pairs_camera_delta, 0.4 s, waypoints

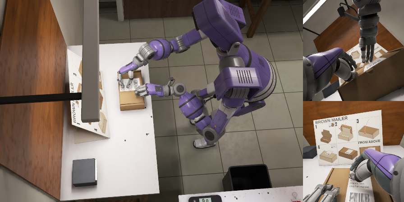R -143 -84 1721, -8 91 41, -100 -8 -2, 8, tips 15 35 125, 21 58 125, 4 58 126, -13 66 123. L -71 -42 1718, -83 32 46, 55 30 78, 9, tips 15 -37 123, 24 -62 125, 6 -61 125, -10 -40 66. Base. Camera 1614, 3 -43 -90

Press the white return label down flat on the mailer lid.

R: position x=+43 y=+0 z=+10 rotation rx=+0.0 ry=+1.0 rz=-0.5 grip=+1 thumb thumb_x=+0 thumb_y=+0 thumb_z=+0 index index_x=+0 index_y=+0 index_z=+1 middle middle_x=+0 middle_y=+0 middle_z=+0 ring ring_x=-1 ring_y=-6 ring_z=+0 | L: position x=-2 y=+3 z=+6 rotation rx=+0.0 ry=-0.2 rz=-0.2 grip=+20 thumb thumb_x=+0 thumb_y=+20 thumb_z=+3 index index_x=+0 index_y=+0 index_z=+0 middle middle_x=+0 middle_y=+0 middle_z=+0 ring ring_x=+0 ring_y=+0 ring_z=+0 | base forward=+0 left=+0 turn_left=+0.0
